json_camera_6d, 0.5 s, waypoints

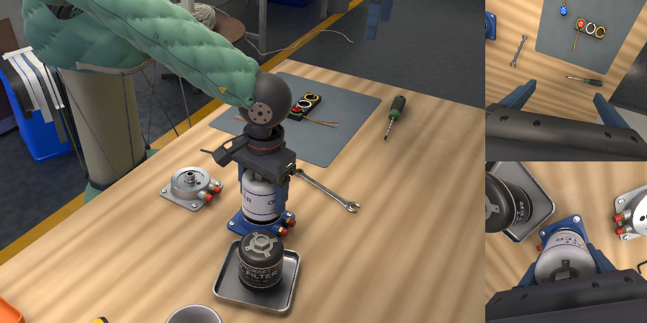R 37 67 832, 1 79 61, -74 -40 54, 75. L 287 -291 932, 1 79 61, 46 -54 70, 110. Camera 624, -1 -80 -61
{"right": {"position": [0.037, 0.067, 0.832], "rotation": [-0.675, 0.455, -0.581, -0.738, -0.404, 0.541], "gripper": 0.075}, "left": {"position": [0.287, -0.291, 0.932], "rotation": [-0.886, -0.278, 0.372, 0.464, -0.541, 0.702], "gripper": 0.110}}

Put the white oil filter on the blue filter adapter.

{"right": {"position": [0.036, 0.068, 0.831], "rotation": [-0.937, -0.209, 0.280, 0.349, -0.569, 0.744], "gripper": 0.064}, "left": {"position": [0.287, -0.291, 0.932], "rotation": [-0.886, -0.278, 0.371, 0.464, -0.541, 0.701], "gripper": 0.110}}
